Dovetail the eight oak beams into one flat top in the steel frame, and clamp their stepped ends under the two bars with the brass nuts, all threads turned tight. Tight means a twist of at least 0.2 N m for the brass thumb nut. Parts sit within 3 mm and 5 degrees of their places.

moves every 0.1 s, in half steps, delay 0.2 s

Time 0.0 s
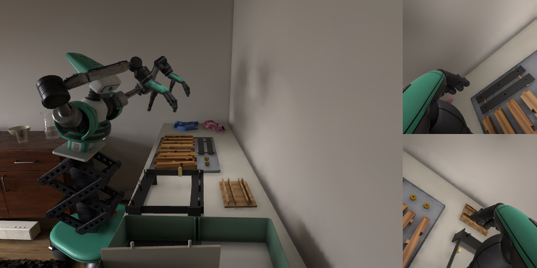C518 R455560520499600500600501499096t515488623i521606624m504606625r487607622l472604602e360536480 L465561626499600500400499501096t515512623i521394624m504394625r487393622l472396602e400554688

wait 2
Li501500500r500511501l500502501
Li502500500m501500500r500542494l502524507
Lm502500500r502564467l506554496
Li502500500r503553448l507562468
Lr502525453l504539454
Lr501504475l502513465
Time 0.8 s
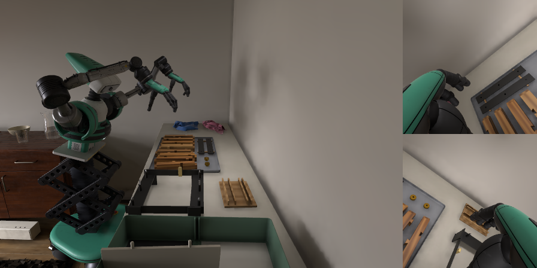C518 R455560520499600500600501499096t515488623i521606624m504606625r487607622l472604602e360536480 L465561626499600500400499501096t515512623i523395624m505394625r488435615l474421609e400554688

Ll500500483
Lr500500497
R500502500 L500502500l501500496
Re498492498 Le496494503
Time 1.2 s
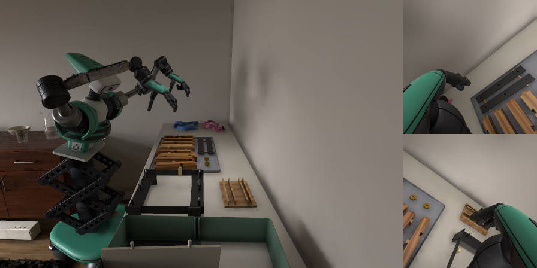C518 R455560520499600500600501499096t515488623i521606624m504606625r487607622l472604602e360536480 L465561626499600500400499501096t515512623i524395624m506394625r490460568l478461564e400554688

R500502500e496482499 L500502500e493486505
Re494472497 Le489480506
Re494468497 Le487478508
Re494462497 Le485472508
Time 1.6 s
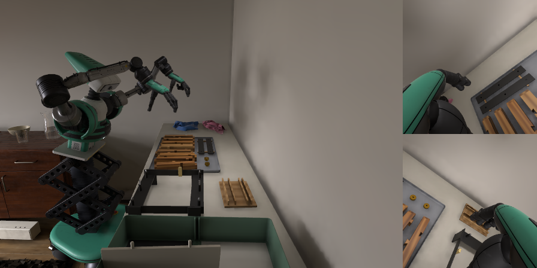C518 R456560520499600500600501499096t515488623i521606624m504606625r487607622l472604602e360534480 L465561626499600500400499501096t515512623i524395624m506394625r490460566l479461560e399553689

Re494462497 Le485472508
Re494462497 Le487472506
R498502500e494466497 L502500502e489476506
R498498500e496470499 L500498500e490478503
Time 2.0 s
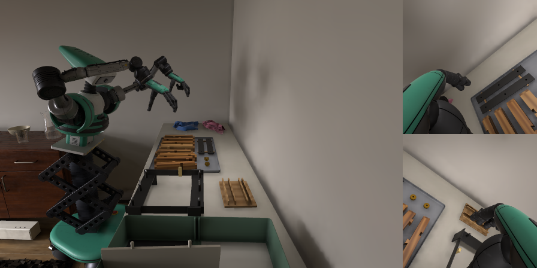C518 R455560520499600500600501499096t515488623i521606624m504606625r487607622l472604602e358527479 L465561626499600501400499501096t515512623i524395624m506394625r490460566l479461560e396547690

Re496478499 Le492482503
R500498500 L500498500
hold
hold
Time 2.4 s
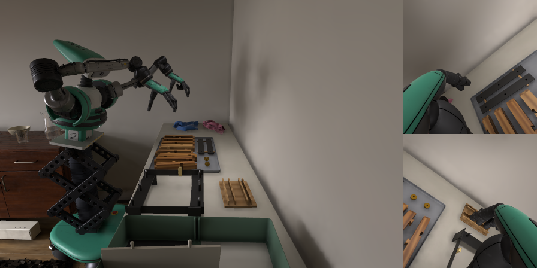C518 R455560520499600500600501499096t515488623i521606624m504606625r487607622l472604602e357520479 L465561626499600500400499501096t515512623i524395624m506394625r490460566l479461560e394543691

hold
hold
hold
B500499500
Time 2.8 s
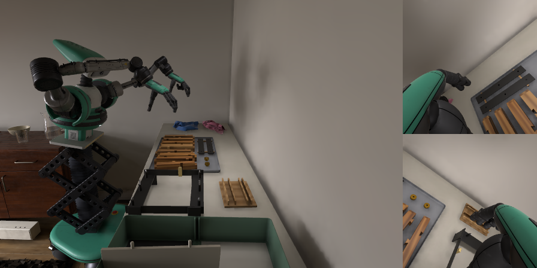C518 R455561520499600500600501499096t515488623i521606624m504606625r487607622l472604602e357520479 L465561626499600500400499501096t515512623i524395624m506394625r490460566l479461560e394542691

B502493501
B505484501
L501500494 B509474502
B513465503
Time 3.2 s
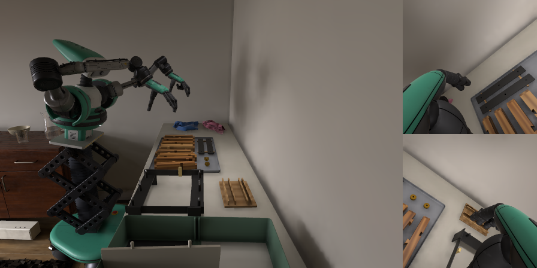C518 R455560520499600500600501499096t515488623i521606624m504606625r487607622l472604602e357520478 L465561625499600500400499501096t515512623i524395624m506394625r490460566l479461560e394542690

B516456504
B518448505
B522437511
B522434507
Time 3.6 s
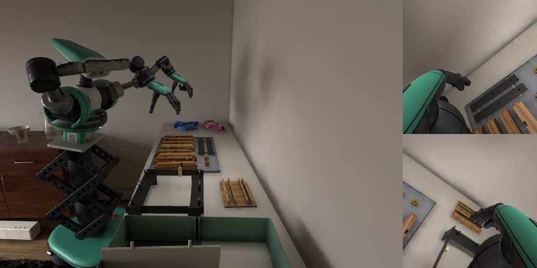C518 R462561506499600500600501498096t515488623i521606624m504606625r487607622l472604602e361520464 L472561611499600500400499501096t515512623i524395624m506394625r490460566l479461560e399542678

B520435504
B519435504
R496500500 B520436504
B520439504
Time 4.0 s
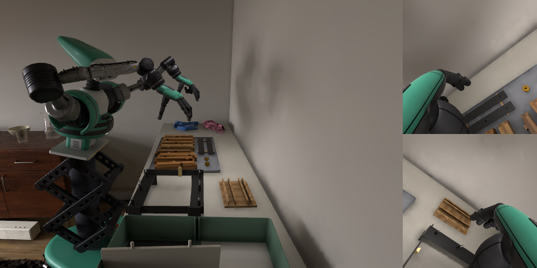C518 R471559479501600501600499502096t515488623i521606624m504606625r487607622l472604602e371523428 L477559584501600501400501498096t515512623i524395624m506394625r490460566l479461560e404541649

B518444503
B516450502
R517508506 B517456503
B515462504
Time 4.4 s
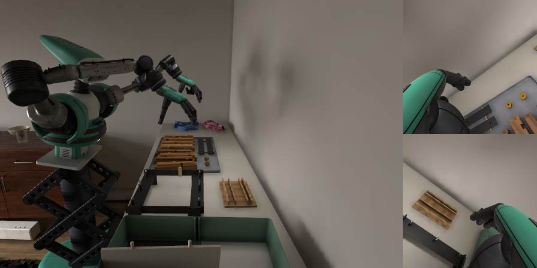C518 R479559457500600501600500503096t515488623i521606624m504606625r487607622l472604602e383521411 L485560563500600501400500497096t515512623i524395624m506394625r490460566l479461560e412542628

B512471503
B508481501
B504491500
hold
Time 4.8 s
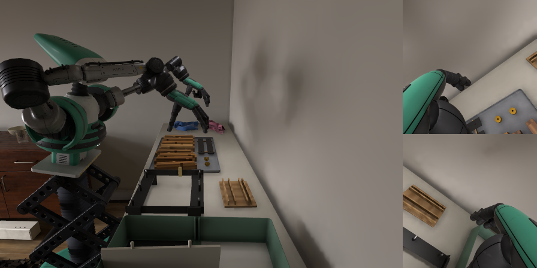C518 R489561443499600501600501504096t515488623i521606624m504606625r487607622l472604602e392520397 L494562549498600501400498496096t515512623i524395624m506394625r490460566l479461560e419543611

hold
hold
hold
hold
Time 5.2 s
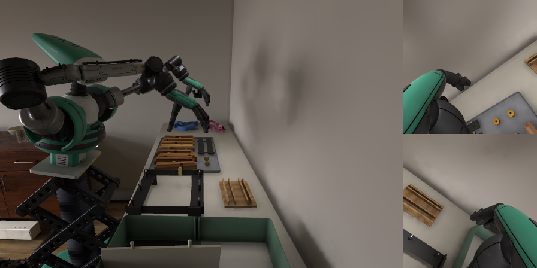C518 R489560441499600500600501504096t515488623i521606624m504606625r487607622l472604602e393520395 L494561547499600500400499496096t515512623i524395624m506394625r490460566l479461560e420542609

hold
hold
R500498502
hold
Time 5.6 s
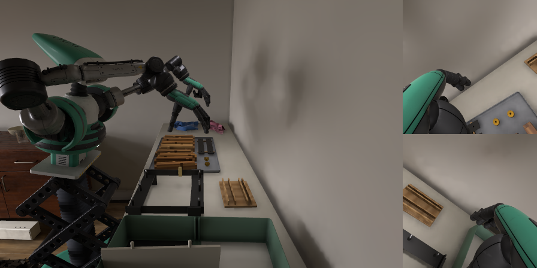C518 R489560441499600500600501504096t515488623i521606624m504606625r487607622l472604602e393520395 L494561547499600500400499496096t515512623i524395624m506394625r490460566l479461560e420542609

hold
R492502483 L493524509500508500500t500495501i500508501m500505500
R483504465 L486552523500518500500t500490501i500514501m500511500
R473508448 L479580538500530500500t500489501i500514501m500512500
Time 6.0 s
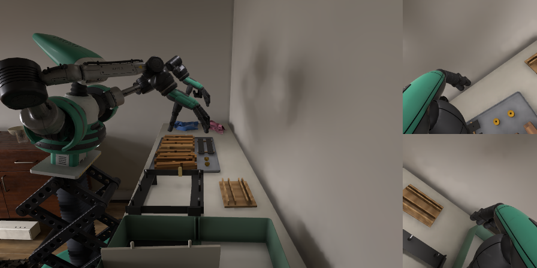C518 R489560441499600500600501504096t515488623i521606624m504606625r487607622l472604602e393520395 L494561547499600500400499496096t515512623i524395624m506394625r490460566l479461560e420542609

R468510436 L474598544500538500500t500487500i500511500m500512500
R466512429 L472610549500540500500t500488500i500511500m500512500
R466512427 L470608551500544500500t500487500i500511500m500512500e426546553
R467512425 L463584561500552500500t500493500i500504500m500511500e418532547
